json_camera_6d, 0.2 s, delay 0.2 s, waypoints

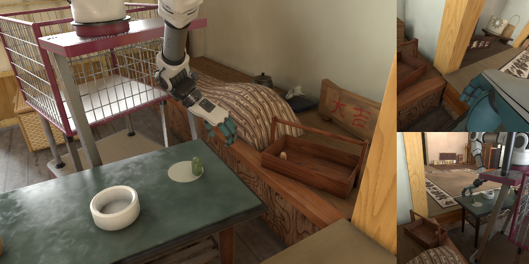R 71 12 883, 23 76 60, 79 21 -57, 55, tips 15 12 124, 21 82 125, 4 82 125, -12 82 122. Camera 1002, -6 -88 -48
{"arm": {"position": [0.071, 0.012, 0.883], "rotation": [0.562, -0.612, 0.556, 0.793, 0.208, -0.572], "gripper": 0.055, "thumb": [0.015, 0.012, 0.124], "index": [0.021, 0.082, 0.125], "middle": [0.004, 0.082, 0.125], "ring": [-0.012, 0.082, 0.122]}}

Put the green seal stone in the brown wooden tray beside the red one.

{"arm": {"position": [0.025, 0.026, 0.853], "rotation": [0.580, -0.623, 0.525, 0.778, 0.233, -0.583], "gripper": 0.055, "thumb": [0.015, 0.011, 0.124], "index": [0.021, 0.081, 0.125], "middle": [0.004, 0.082, 0.125], "ring": [-0.012, 0.082, 0.122]}}
